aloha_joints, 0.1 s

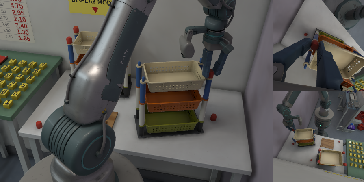R joints 16 29 95 0 56 -56, 578 -157 289, 1 0 -100, -64 77 -1, 23. Torso joints 253. Base. Camera -328 -318 849, 73 35 -59, 45 -89 1
[0.280, 0.510, 1.651, 0.000, 0.971, -0.970, 0.26, 0.253, 0.000, 0.000, 0.000]

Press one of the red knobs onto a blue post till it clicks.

[0.281, 0.534, 1.659, 0.004, 0.949, -0.974, 0.16, 0.253, 0.000, 0.000, 0.000]
